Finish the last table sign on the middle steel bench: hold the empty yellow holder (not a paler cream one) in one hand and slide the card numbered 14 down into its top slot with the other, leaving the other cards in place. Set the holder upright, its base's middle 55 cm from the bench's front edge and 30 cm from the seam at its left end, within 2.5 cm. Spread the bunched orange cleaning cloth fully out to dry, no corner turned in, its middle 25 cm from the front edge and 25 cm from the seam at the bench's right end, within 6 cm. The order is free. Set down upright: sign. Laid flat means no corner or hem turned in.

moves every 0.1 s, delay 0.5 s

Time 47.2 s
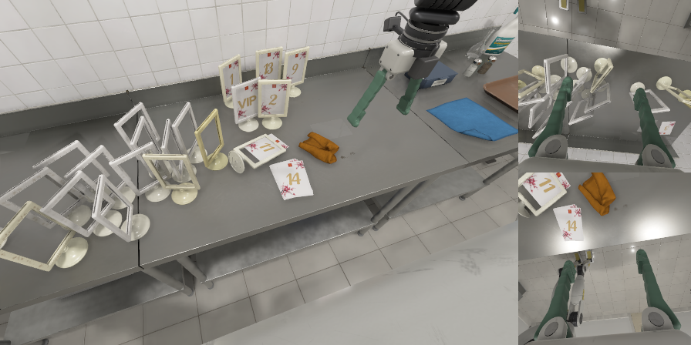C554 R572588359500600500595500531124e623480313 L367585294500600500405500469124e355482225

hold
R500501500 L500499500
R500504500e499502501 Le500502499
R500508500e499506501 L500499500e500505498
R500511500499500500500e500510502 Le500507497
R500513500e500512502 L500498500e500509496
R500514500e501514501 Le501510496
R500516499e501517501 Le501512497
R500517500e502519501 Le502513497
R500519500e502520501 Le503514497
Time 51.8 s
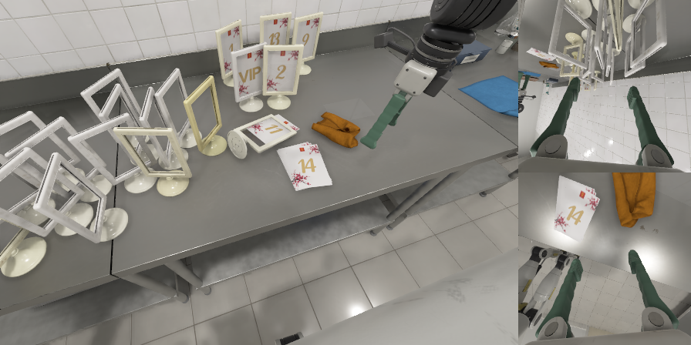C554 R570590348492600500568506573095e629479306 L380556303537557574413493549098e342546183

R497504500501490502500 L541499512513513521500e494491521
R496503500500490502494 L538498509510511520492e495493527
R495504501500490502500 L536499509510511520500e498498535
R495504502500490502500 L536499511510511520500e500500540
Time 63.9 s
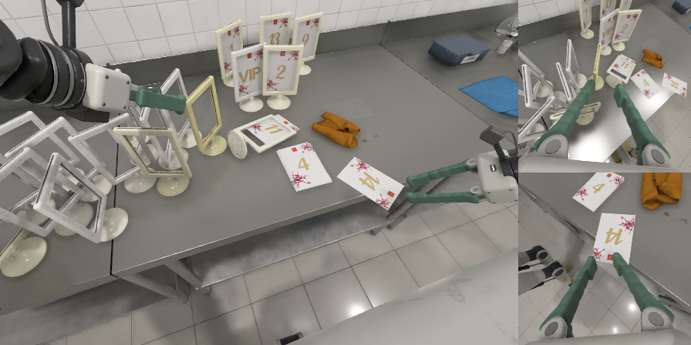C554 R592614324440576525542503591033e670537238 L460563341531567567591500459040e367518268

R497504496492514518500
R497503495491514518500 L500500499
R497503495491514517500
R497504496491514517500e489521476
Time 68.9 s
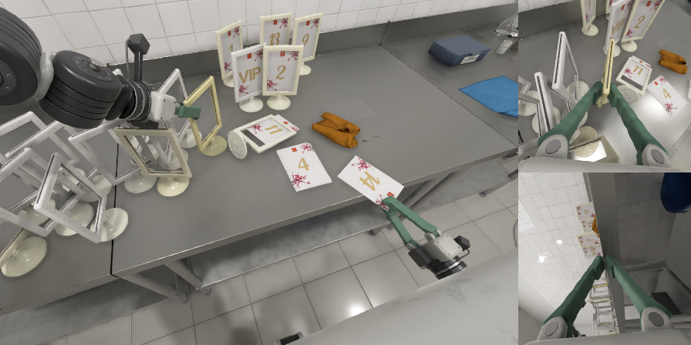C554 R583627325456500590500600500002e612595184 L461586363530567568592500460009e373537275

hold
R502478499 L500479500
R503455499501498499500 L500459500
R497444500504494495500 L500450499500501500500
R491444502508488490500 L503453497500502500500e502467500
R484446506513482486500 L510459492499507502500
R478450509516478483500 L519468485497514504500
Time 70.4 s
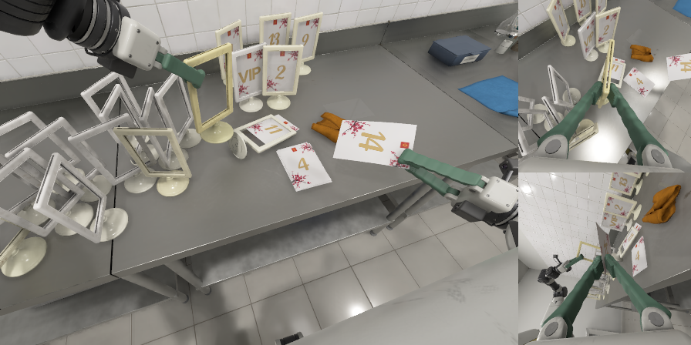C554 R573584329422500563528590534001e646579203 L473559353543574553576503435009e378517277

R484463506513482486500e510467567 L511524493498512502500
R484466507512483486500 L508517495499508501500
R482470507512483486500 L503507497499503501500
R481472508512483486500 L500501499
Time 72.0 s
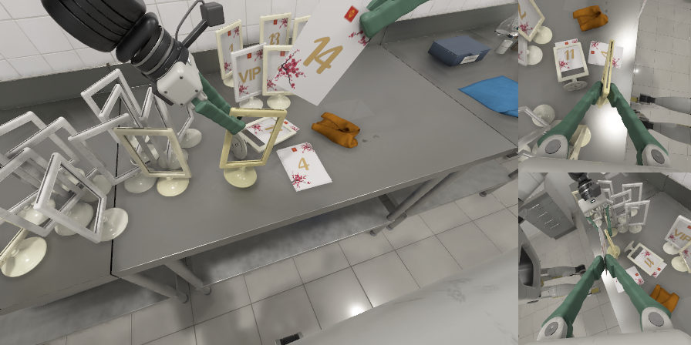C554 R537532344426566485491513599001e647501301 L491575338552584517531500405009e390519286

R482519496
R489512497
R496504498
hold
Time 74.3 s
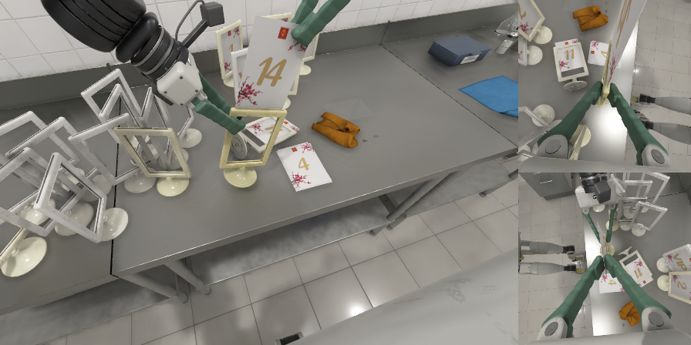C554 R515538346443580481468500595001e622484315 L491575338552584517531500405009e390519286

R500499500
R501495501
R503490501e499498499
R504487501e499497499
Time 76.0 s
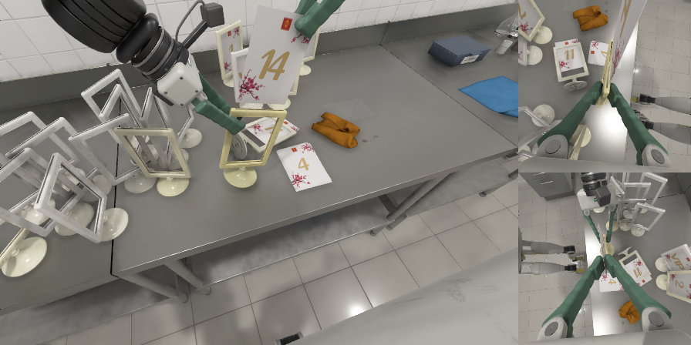C554 R516535347443580481468500595001e622483314 L491575338552584517531500405009e390519286

R500503499
R499503499
R499504500
R500504500
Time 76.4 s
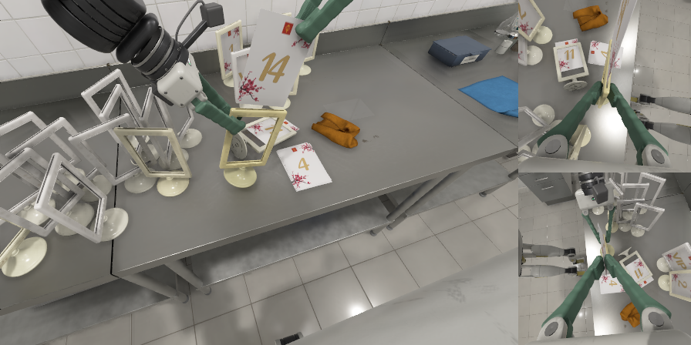C554 R517537347440578481471501596001e625486314 L491575338552584517531500405009e390519285

R501503500
hold
R501501500
R500501500500500499500
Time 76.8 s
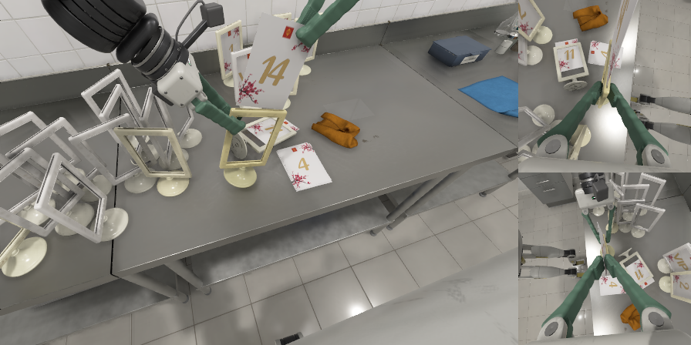C554 R517538347439577481470500595001e626488315 L491575338552584517531500405009e390519286

R499502500
R497502499501500498500
R496503499501500497500
R495503498501500497500
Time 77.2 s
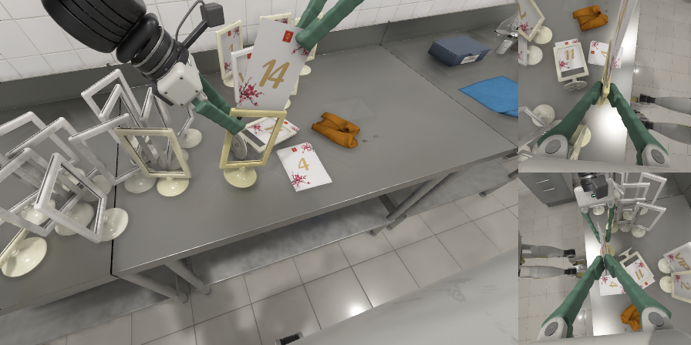C554 R517540347439577480470501595001e626489315 L491575338552584517531500405009e390519286

R495504498501500498500
hold
hold
hold
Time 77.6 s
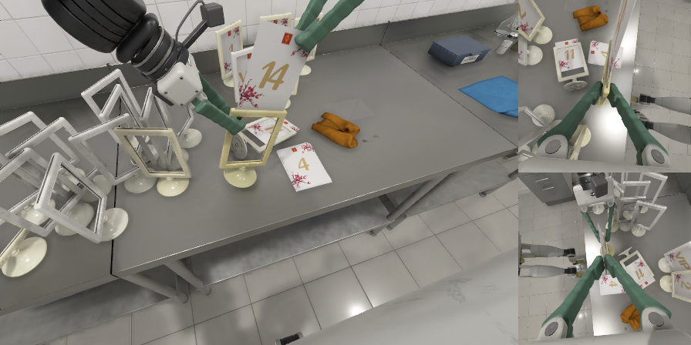C554 R517540347440578481470501595001e625488315 L491575338552584517531500405009e390519285

R496513499
R492527498
R491533497
R492532498
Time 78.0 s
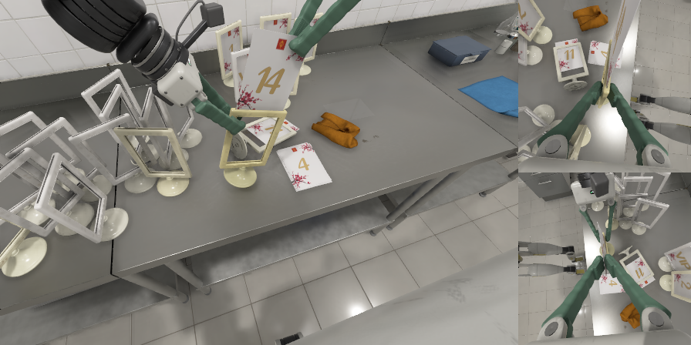C554 R515542346443580482470500595001e623486316 L491575338552584517531500405009e390519286

R492531497
R492530497e497514509
R493527497e497515509
R494522498500501500519
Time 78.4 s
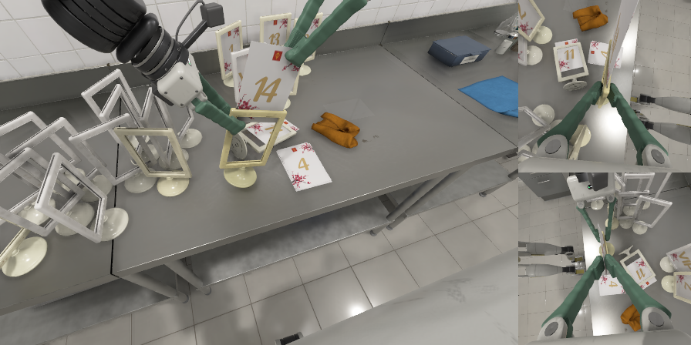C554 R513547346443580482470500595001e623488317 L491575338552584517531500405009e390519286

R497512499
R499504499
hold
R501498500500500500505
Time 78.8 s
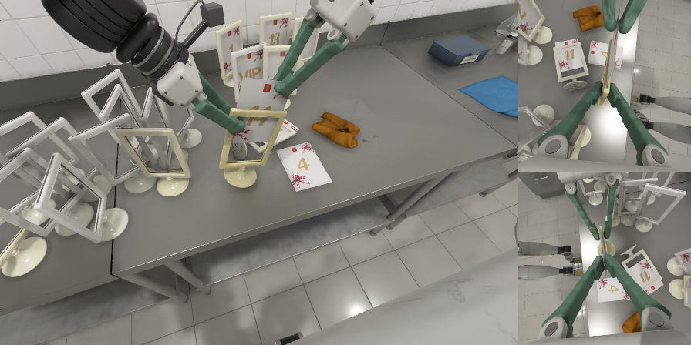C554 R509561345443580482470501595001e621494321 L491575338552584517531500405009e390519286

R507491503
R513482505500500500505
R516478505
R515479504
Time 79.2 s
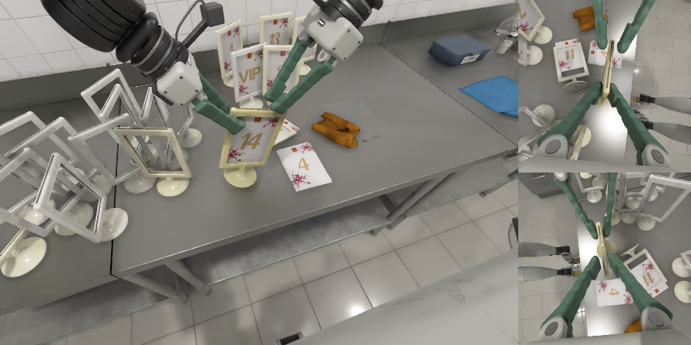C554 R508567344443580482471501596020e621497323 L491575338552584517531500405009e390519285

R509487503
hold
R500500500
hold
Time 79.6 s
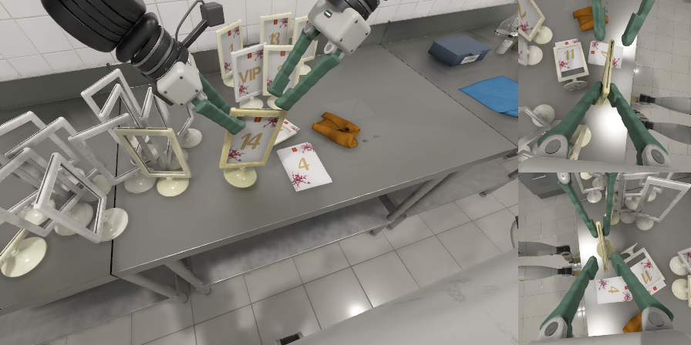C554 R511563345443580482471501596030e623495321 L491575338552584517531500405009e390519285

R503500502500501500500 L499497501501498500500
R518501515500507498500 L492485504502490498500
R534502529500513497503 L485472509504481496500
R541502535500516497500 L481467513505477495500
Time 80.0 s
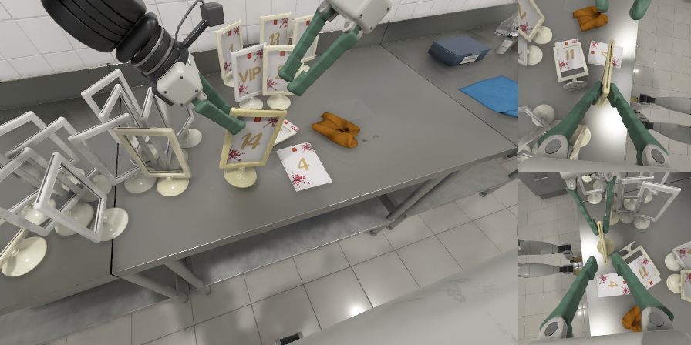C554 R515557346443580482471501596030e625493319 L491575338552584517531500405009e390519286

R542504535499517496500e515506491 L481470517505477495500
R542509536499519495500e513507493 L479479524505477495500
R540516536499520495500e510508495 L477488531505476494500
R535524534499521494500 L476494537505476494500
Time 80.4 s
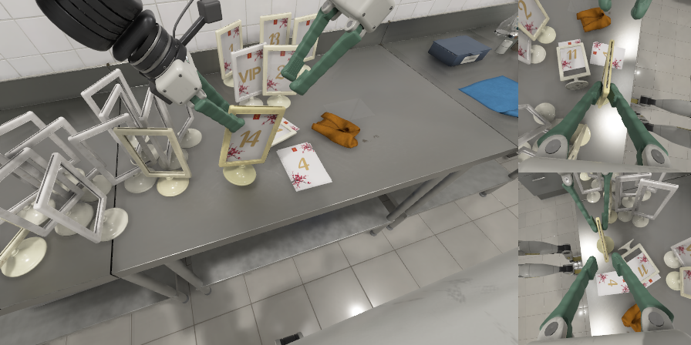C554 R518558349443581484475501597030e626493317 L489572339552583521537501407009e388519284

R532531532499523494500 L474497540505476495500
R528537530498523494500 L474500544505479496500
R527540528498523494500 L474504547504482497500e506505505
R526541528499523494500 L476508549503487498500e507505506
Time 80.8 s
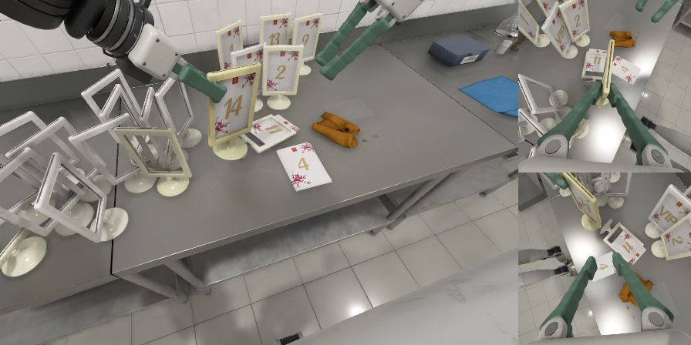C554 R536560364445584498501503600033e633496313 L480560347546577545567503426009e382515280

R526541528499524495500e497513508 L478510549502492499500
R525540528498524495500e494515511 L480512549502496499500
R526541527498523495500e490513513 L481516549
R525539528499523495500e487510514 L482515549
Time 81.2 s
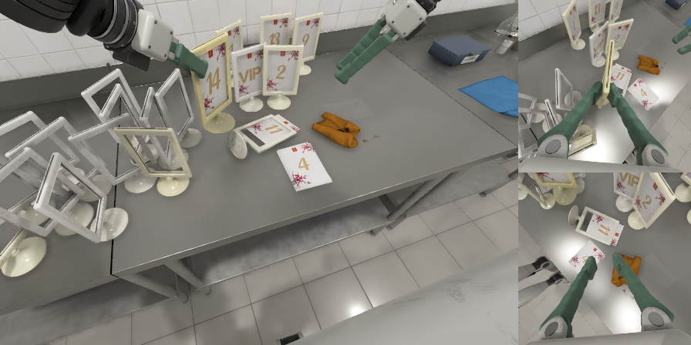C554 R550572378454588512533505594033e636500313 L470558364533570564588501453009e382517280

R524538525499522495500 L482516548
R515523515499514496500 L482515548
R505507505 L484515546e531497514
L486515539e532496513
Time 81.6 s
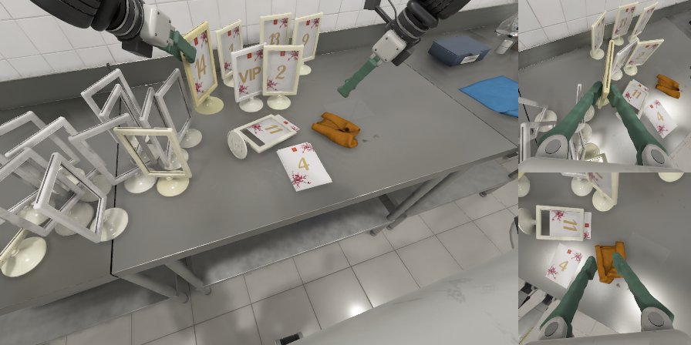C554 R560588389465591522561504579033e634506317 L461562383526568569594500465009e386520283

L488514533e534500513
L491518526e532505512
L495522516e519510507
L499525506e506513504
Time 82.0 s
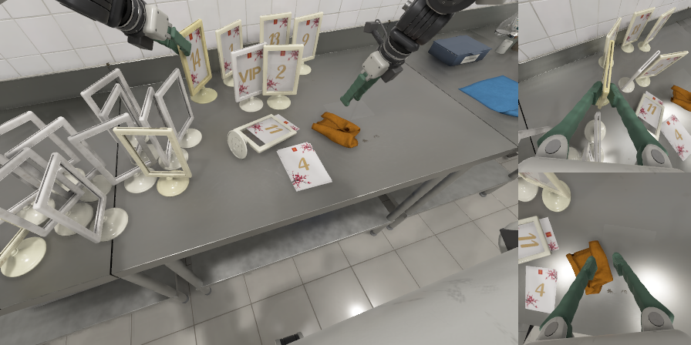C554 R571604400480594528583501556033e629509322 L453568404526567569594499466009e395523288

L500521501
L500512500
hold
L501502499
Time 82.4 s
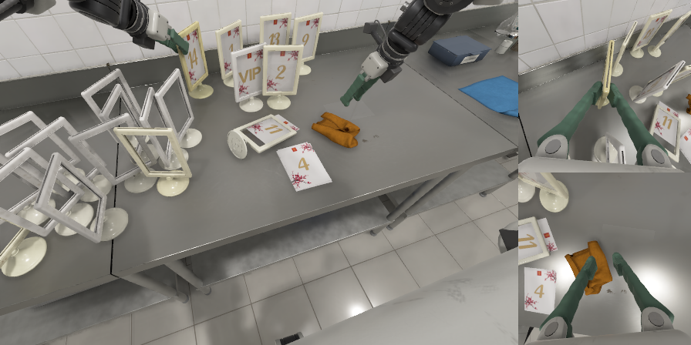C554 R571605400481594528584500555033e629509322 L446577421526567569594499466009e410523294

hold
hold
hold
hold
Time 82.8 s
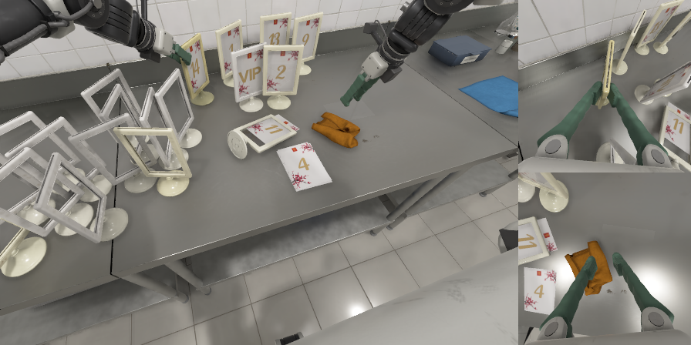C554 R571605400482594528584500555033e629509322 L446585423525567570594500466009e411528295

R490508504500491500500 L500501500500500500532
R480517508500482500500 L499499499
R475521508500479500500 L496490490
R475520508500479500500 L492480480
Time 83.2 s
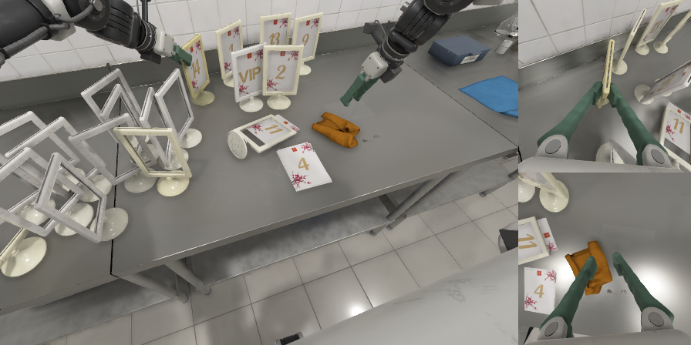C554 R571605400481594528584500555033e629509322 L446585423526567570594500466009e411528295

R477520507501481500500 L490474474
R479521507501484501500 L490472472
R485521506500490501500 L491468472
R490520506500496500500 L491465472
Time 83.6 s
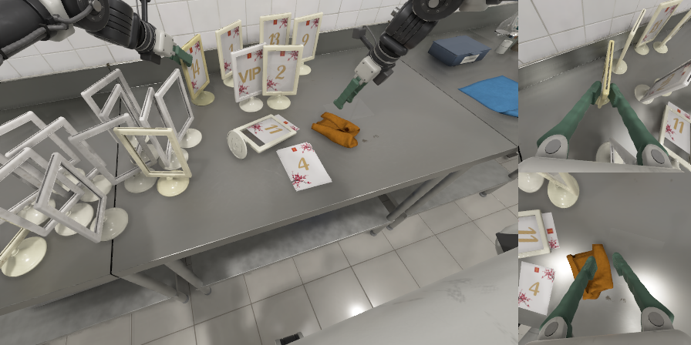C554 R566609402477594525573500568033e625510325 L446585422526567570594500466019e410528294

R494516503 L493462469
R498511501501500500489 L498462466499502500500
R500505500 L514470464500505499500
R501502500500501500490 L529483464501507499500
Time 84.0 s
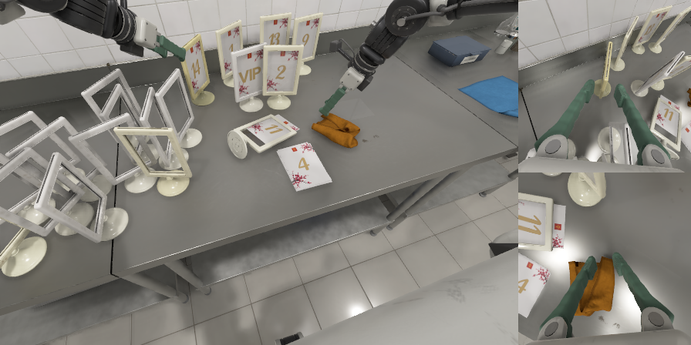C554 R556618406471594518553500585033e615514332 L442574411525566571594500466042e395522288

L539494467501508499500
R500502501500500500490 L543501470501509499497
R500502501500500500490 L546504470501509498500
R500502501500500500490 L545503470501509498496
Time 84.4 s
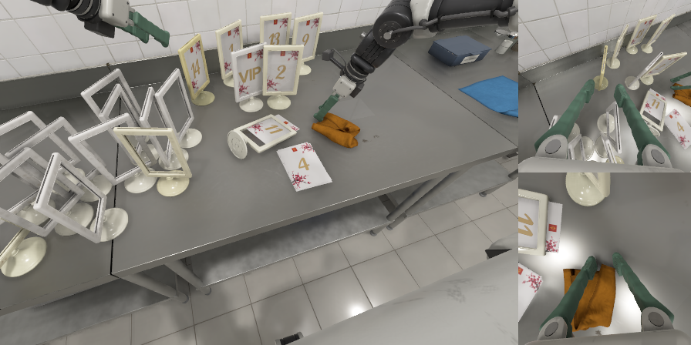C554 R554624407471594517551500586033e611518334 L440558397526566570593501464042e383514280

L545503469501509498500e502502502
R500498500500500500493 L545504470502509499500e503501502
R501486499500500500493 L545505470502510499500
R503473498 L545505470502510498497
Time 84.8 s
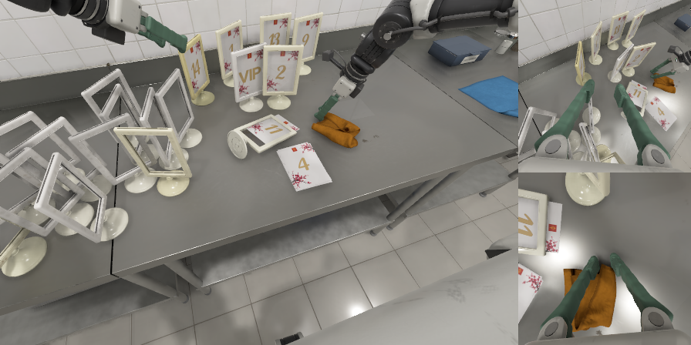C554 R554625407471594517551500586023e611518335 L454555384534564569589500455042e378514277

R504466497501500501495 L545507472501511498500
R504465496 L544510474501512498500
R504462495501502502500e517486488 L543513478502512498500
R504459494502504504500 L540515481502512497500
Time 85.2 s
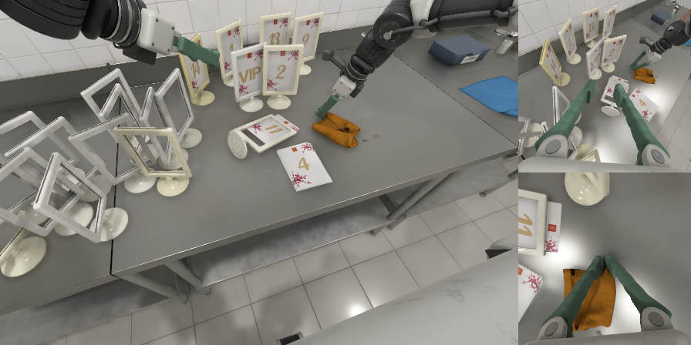C554 R554624407471594517551500586003e611518334 L476557369545561565582500443038e379515277

R506455492504505506500 L539516483501512497500
R506452490505506507500 L538517484501513497496
R506452488506507508500 L538519485502513497500
R506453485506507508500 L538520485502514497496e516519509
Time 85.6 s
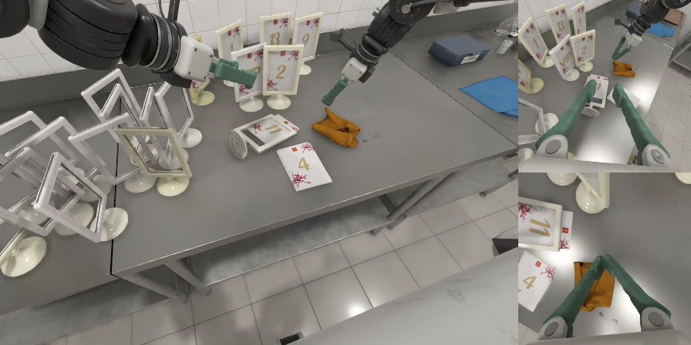C554 R555609405470594519552500586000e615511331 L495560357557558558571500430035e383519281

R506456481505506508500 L538519486502514497500
R505460477504506507500 L538519486501513497500
R504465473504506506500 L538520485501513497500
R503468471504506505500 L537520485502513497496
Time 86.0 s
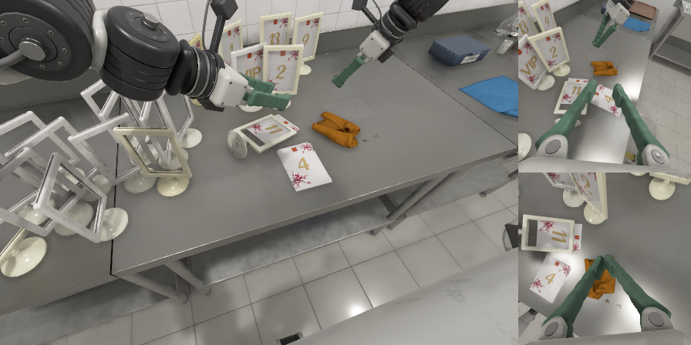C554 R558589401463589528559499581000e628505322 L512568350569555547557499418031e388527285

R503472468503505504500 L537520485502513497500
R503475466503504503500 L535518487501512498500
R504477465503504503500 L522511492501508499500
R503478465503505503500 L507503497
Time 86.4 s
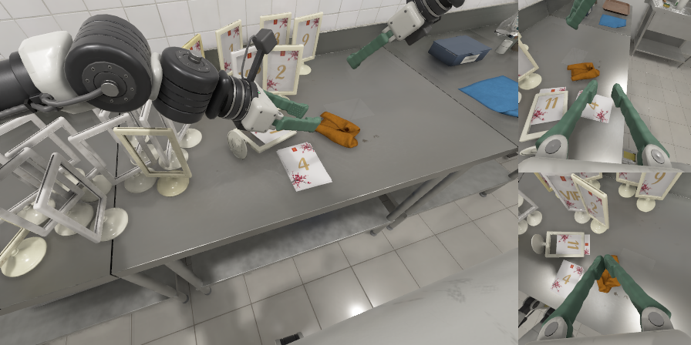C554 R560570392457581539567499574000e642505309 L529576343579551534540499408030e396535289

R502477464503505503500
R502478464502504503500
R504482468501503503500
R505488473500502502500
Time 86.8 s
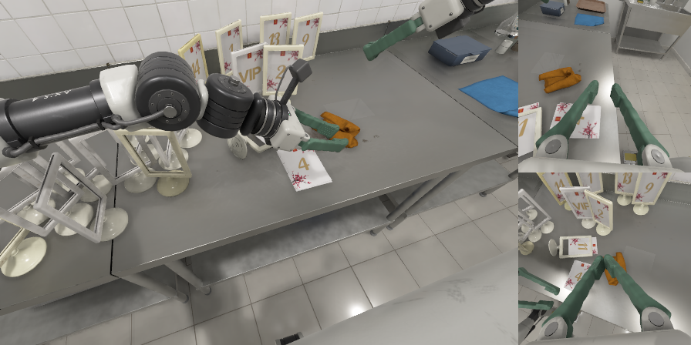C554 R562558378456576548573499569000e652509298 L545584337586548519522500402026e407543293

R505492479500501500500
R504495482
R504496483
R505497484
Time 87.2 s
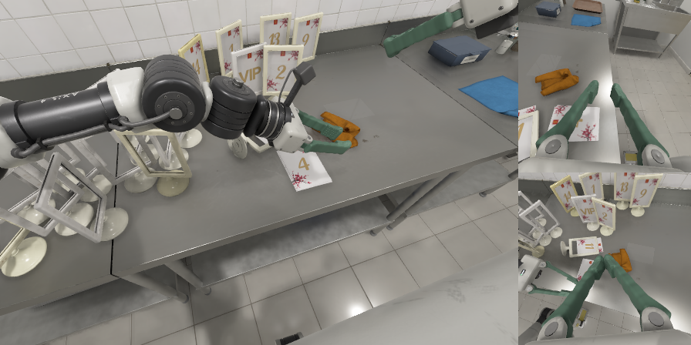C554 R563549363456571555578499563000e658514289 L545584337586547518521500402026e408544293

R504498491
R501500497
hold
hold
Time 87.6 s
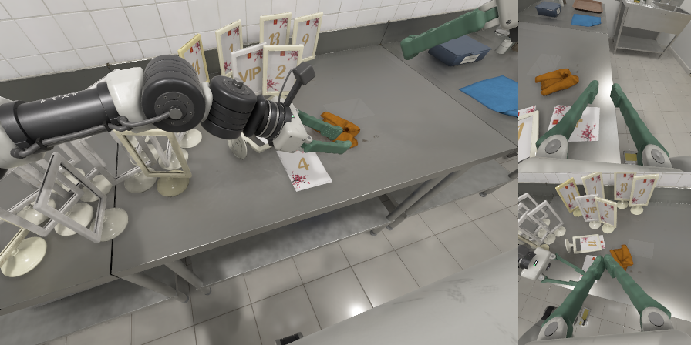C554 R565545353456570556579499562000e661517285 L545584337586547518521500402026e408544293

R498518514497499498510
R496536527495498496500
R494543534494498495500e490492519
R494543534495498495511e487492522
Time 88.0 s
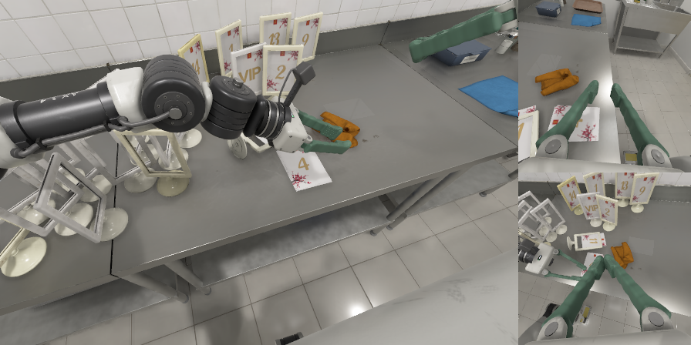C554 R566545350456571556579500562000e662518284 L545584337586547518521500402026e408544293

R494544533495498495500
R494543532495498495504
R495542532495498495500
R495543533495498495505
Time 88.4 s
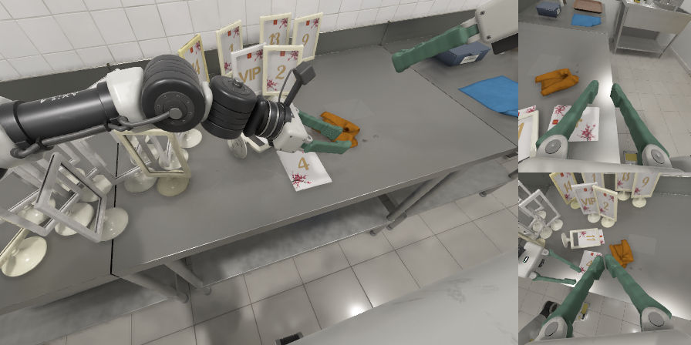C554 R565554357458575551577500563008e660517287 L545584337586547519521500402026e408544293

R494543534495498495500
R494543533495499495505
R494542533495499495500e469501533
R494542533495498495504
